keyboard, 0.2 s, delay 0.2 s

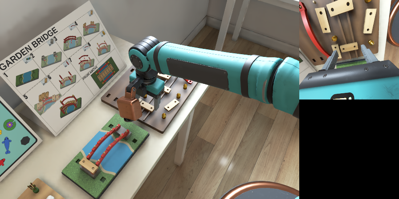R -14 728 564, -1 100 -1, 83 1 -56, 72. Camera 786, -1 79 62, 100 1 0

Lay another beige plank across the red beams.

> f4
